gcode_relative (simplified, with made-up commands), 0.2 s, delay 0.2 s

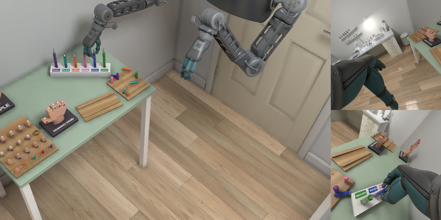R 411 -563 890, -10 2 -99, 97 -23 -11, 15, tips 15 32 124, 24 61 125, 6 62 125, -10 40 66. L 460 -3 1138, 0 0 -100, -100 0 0, 96, tips 15 12 123, 21 -106 124, 4 -106 125, -13 -107 122. Base. Camera 1612 474 2301, -58 -29 -76, -52 85 7

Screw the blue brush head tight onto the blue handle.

T1 G91 G1 X-0.1 Y0.4 Z-0.3 A-0.2 B-0.1 C11.4 S14.5
